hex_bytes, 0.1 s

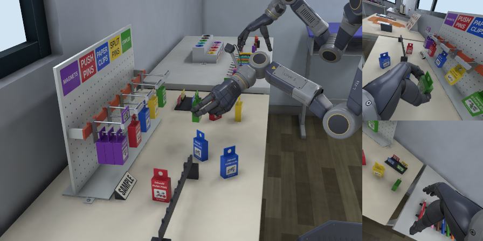R 286 406 1631, 0 100 0, -98 0 22, 96, tips 15 -12 123, 21 106 124, 4 106 125, -13 107 122, -28 104 102. L 38 477 1179, -77 60 19, 25 1 97, 39, tips 15 -18 125, 23 -72 125, 7 -72 125, -10 -41 58, -21 -41 53. Base. Camera 1388, -1 40 92, 100 3 0

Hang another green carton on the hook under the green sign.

7FC8018028008008000008008008008008008008008008008008008008008008008AE8C088280E8137EABE8800800800800800800800800800800800800800800800800800800
